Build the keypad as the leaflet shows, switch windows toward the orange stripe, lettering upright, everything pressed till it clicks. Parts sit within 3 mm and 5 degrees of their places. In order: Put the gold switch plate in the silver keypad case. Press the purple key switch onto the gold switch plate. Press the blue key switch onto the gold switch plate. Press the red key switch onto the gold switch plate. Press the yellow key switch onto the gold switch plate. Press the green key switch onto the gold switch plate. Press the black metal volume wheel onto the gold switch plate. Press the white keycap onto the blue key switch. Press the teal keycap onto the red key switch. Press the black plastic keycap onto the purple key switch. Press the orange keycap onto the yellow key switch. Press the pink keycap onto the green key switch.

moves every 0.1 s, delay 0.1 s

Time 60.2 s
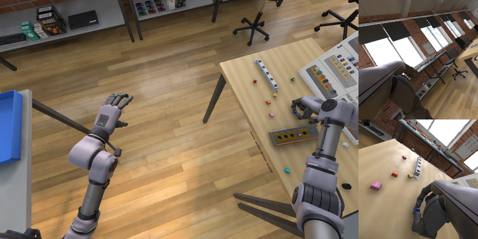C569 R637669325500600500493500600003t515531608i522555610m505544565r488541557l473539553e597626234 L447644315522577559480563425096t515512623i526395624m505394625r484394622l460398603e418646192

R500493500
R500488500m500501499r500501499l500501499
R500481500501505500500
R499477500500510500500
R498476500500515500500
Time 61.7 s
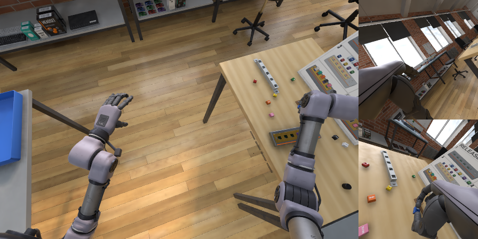C569 R634655325499600500561500580004t515531608i522555610m505545563r488543555l472540551e585633236 L447644315522577559480563425096t515512623i526395624m505394625r484394622l460398603e418646192

R494500501499520499500
R494501501499519500500
R494500501500520500500
R494500500500520500500
R493500501499519500500
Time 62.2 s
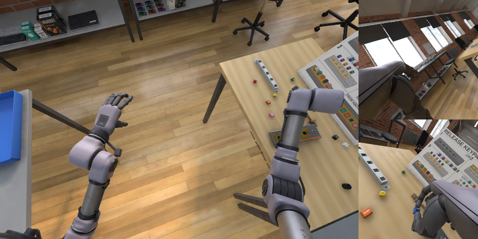C569 R631655326499600501585500553004t515531608i522555610m505545563r488543555l472540551e577633242 L447644315522577559480563425096t515512623i526395624m505394625r484394622l460398603e418646192

R494500501499519500500
R494500501499520499500
R495500500500520499500
R494500500500520500500
R495500500500519500500
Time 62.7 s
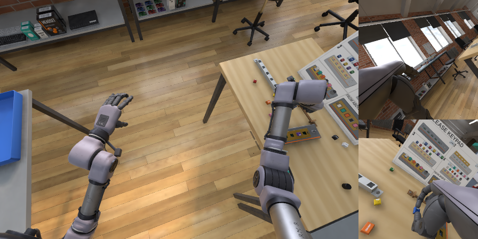C569 R628655326500600501598500520004t515531608i522555610m505545563r488543555l472540551e571630249 L447644315522577559480563425096t515512623i526395624m505394625r484394622l460398603e418646192

R495500501499519500500
R495500501499519500500
R496500501500520500500
R497500500500520500500
R497500500500519500500
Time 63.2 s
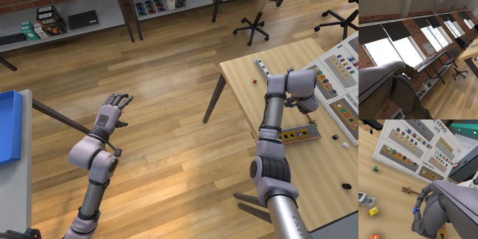C569 R625655326500600501599500485004t515531608i522555610m505545563r488543555l472540551e568624257 L447644315522577559480563425096t515512623i526395624m505394625r484394622l460398603e418646192

R497499500499519500500
R497500500499520500500
R498500500500517500500
R499500500500514500500
R499500500500508500500
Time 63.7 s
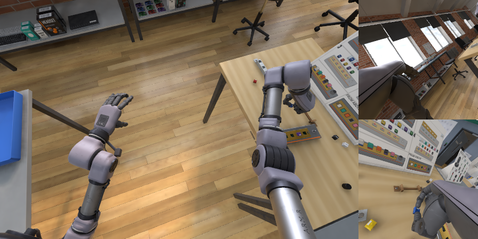C569 R624655326500600500589500455004t515531608i522555610m505545563r488543555l472540551e568616263 L447644315522577559480563425096t515512623i526395624m505394625r484394622l460398603e418646192

hold
hold
hold
B501502499
B503506494
B506512488
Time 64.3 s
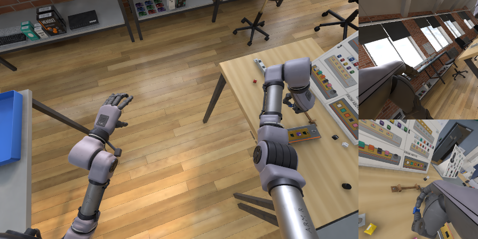C569 R624655326500600500587500450004t515531608i522555610m505545563r488543555l472540551e568615264 L447644315522577559480563425096t515512623i526395624m505394625r484394622l460398603e417646193

B509518480
B513525474
B516531467
B519537462
R499500501 B522542456
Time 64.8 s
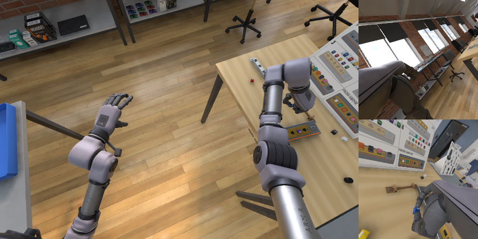C569 R624655326500600500587500451004t515531608i522555610m505545563r488543555l472540551e567615264 L447644315522577559480563425096t515512623i526395624m505394625r484394622l460398603e416646195

B525547450
B528552445
B531556441
B532558439
B534561435
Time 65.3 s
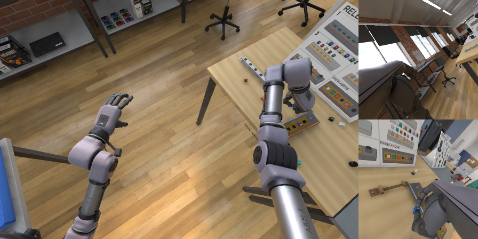C569 R624655326500600500587500451004t515531608i522555610m505545563r488543555l472540551e567615264 L447644315522577559480563425096t515512623i526395624m505394625r484394622l460398603e415646196

B535563433
B536564431
B537566429
B538568427
Rt502509497i499490494 B537567429
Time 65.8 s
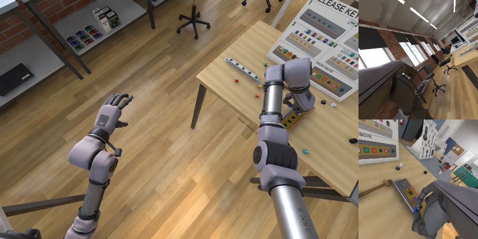C569 R624655326500600500587500451004t515531608i522555610m505545563r488543555l472540551e567615264 L447644315522577559480563425096t515512623i526395624m505394625r484394622l460398603e415646197

B537566430
B537565431
B535562434
B534560435
B532557438
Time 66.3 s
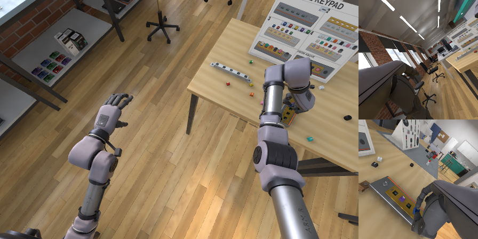C569 R624655326500600501587501451004t515531609i521554610m505545563r488543555l472540551e567615264 L447644315522577559480563425096t515512623i526395624m505394625r484394622l460398603e416646196

B530555441
B527550447
B524545453
B521540458
B518536463
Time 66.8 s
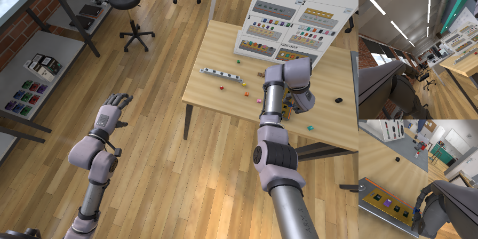C569 R624655326500600500587500451004t515531609i521554610m505545563r488543555l472540551e567615264 L447644315522577559480563425096t515512623i526395624m505394625r484394622l460398603e416646195

B515530469
B512523475
B508517482
B505510489
hold
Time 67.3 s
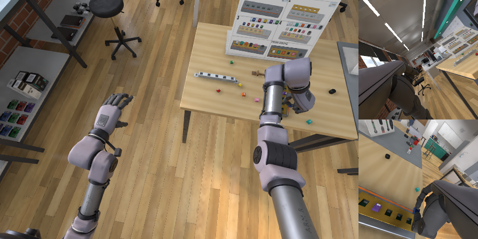C569 R624655326500600500587500451004t515531609i521554610m505545563r488543555l472540551e568615264 L447644315522577559480563425096t515512623i526395624m505394625r484394622l460398603e418646193

hold
hold
hold
hold
hold
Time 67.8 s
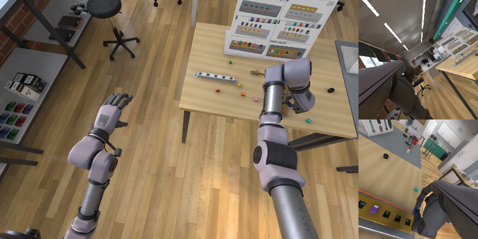C569 R624655326500600500587500451004t515531609i521554610m505545563r488543555l472540551e568615264 L447644315522577559480563425096t515512623i526395624m505394625r484394622l460398603e418646192

hold
R493508501500499500500
R487515502500498500500
R487514502
hold
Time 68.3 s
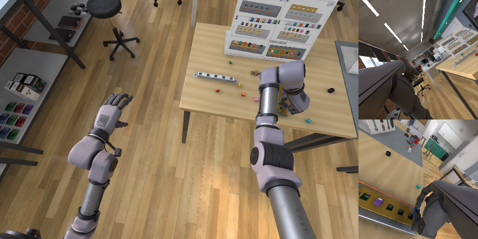C569 R620660326500600500588500452004t515531609i521554610m505545563r488543555l472540551e566616264 L447644315522577559480563425096t515512623i526395624m505394625r484394622l460398603e418646192

hold
hold
hold
hold
R501504500
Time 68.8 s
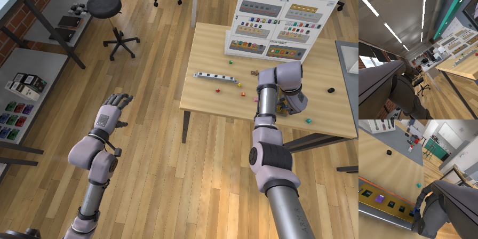C569 R620660327500600500588500452004t515531609i521554610m505545563r488543555l472540551e565616264 L447644315522577559480563425096t515512623i526395624m505394625r484394622l460398603e418646192

R502508500
R501509500
R501507500
R500505501
R500504500
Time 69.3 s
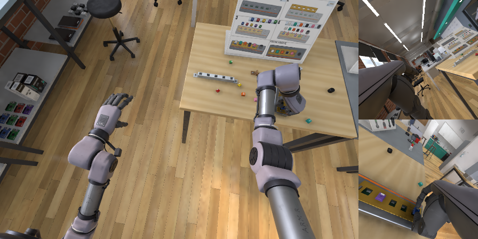C569 R621663327500600500588500452004t515531609i521554610m505545563r488543555l472540551e566616264 L447644315522577559480563425096t515512623i526395624m505394625r484394622l460398603e418646192

R500503500
R500503500
hold
hold
hold
R500502500
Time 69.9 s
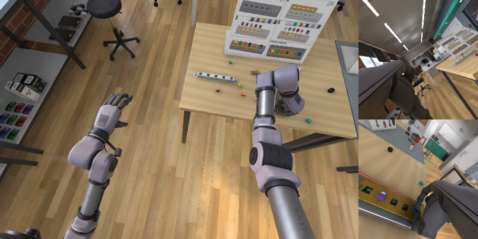C569 R621664327500600500588500452004t515531609i521554610m505545563r488543555l472540551e566616264 L447644315522577559480563425096t515512623i526395624m505394625r484394622l460398603e418646192

R500504499
R499505499
R499507498
R498509498
R498510497
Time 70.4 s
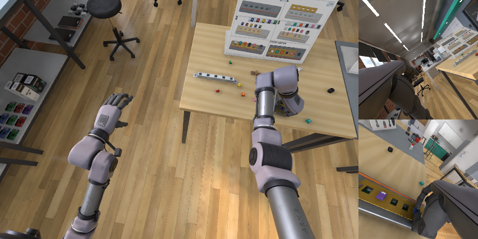C569 R621665327500600501588500452004t515530608i521554609m505545563r488543555l472540551e565617263 L447644315522577559480563425096t515512623i526395624m505394625r484394622l460398603e418646192

R498510497
hold
R498506498
R499504499
R499502499
R499500499
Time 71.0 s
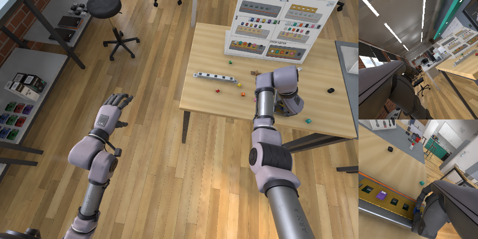C569 R621665327500600501588500452004t515530609i521554610m505545563r488543555l472540551e566617263 L447644315522577559480563425096t515512623i526395624m505394625r484394622l460398603e418646192

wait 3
R500500499t501505498i500495497
R500499499t499500500i500499500
Rt500499500i500501500
R500498500
R500496500t500498500i500502500
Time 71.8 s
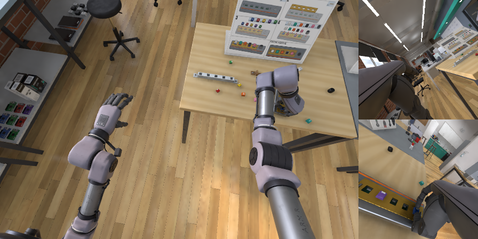C569 R620664327500600500588500452005t515530609i522555610m505545563r488543555l472540551e566616264 L447644315522577559480563425096t515512623i526395624m505394625r484394622l460398603e418646192

R500493500t500498500i500502500
R500489500t500496500i501507500m500499504r500499503l500499503
R500486500500499500500t500494500i501511500m500498507r500499505l501498505
R499483500500495500500t500491501i501512500m500498508r500499505l501498506
R498483501500489500500t500491501i501511500m500500506r500499505l500499505
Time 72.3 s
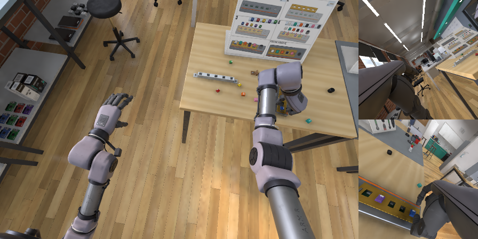C569 R620658327500600500589500455016t515523609i523566610m505543569r488542560l473538556e566617263 L447644315522577559480563425096t515512623i526395624m505394625r484394622l460398603e418646192

R497489501500485500500t500495500m500501504r500499505
R495495501500482500500t500499499m500501503r500499505l500500502
R494500501500480500500t500502499r500499503
R492500502500480500500
R492500503500480500500
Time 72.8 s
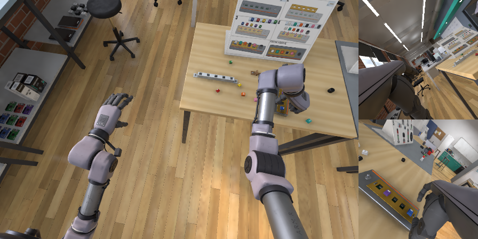C569 R618655327500600500599500485023t515520609i523572610m505544574r489540566l473538559e563625257 L447644315522577559480563425096t515512623i526395624m505394625r484394622l460398603e418646192

R491500503500480500500
R490501503500480500500
R489501503500481500500
R489500503500480500500
R489500503500480500500
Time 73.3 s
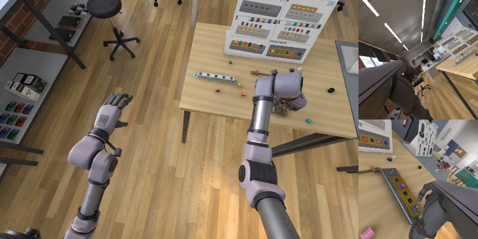C569 R613655329500600500598500520023t515520609i523572610m505544574r489540566l473538559e560631251 L447644315522577559480563425096t515512623i526395624m505394625r484394622l460398603e418646192

R488500503500480500500
R488500503501481500500
R488500503501480500500
R489500503500480500500
R489500503500481501500
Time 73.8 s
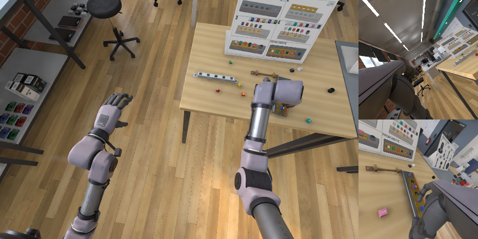C569 R607655330501600500585500553023t515520609i523572610m505544574r489540566l473538559e558635246 L447644315522577559480563425096t515512623i526395624m505394625r484394622l460398603e418646192

R489500504500481501500
R490500503500480500500
R491501502500480500500
R492500502500480500500
R492499503500480501500
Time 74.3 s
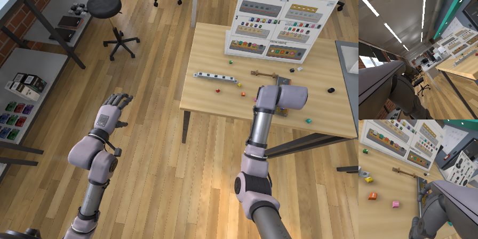C569 R601655332500600500561500579023t515520609i523572610m505544574r489540566l473538559e559638243 L447644315522577559480563425096t515512623i526395624m505394625r484394622l460398603e418646192

R494500502500481501500
R495500501500481500500
R496500501501483500500
R497500501501486501500
R499500500500492501500
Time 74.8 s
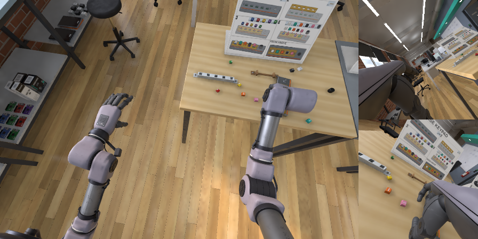C569 R599655333500600500534500594023t515520609i523572610m505544574r489540566l473538559e563638241 L447644315522577559480563425096t515512623i526395624m505394625r484394622l460398603e418646192

hold
hold
hold
B500500505
B499500518
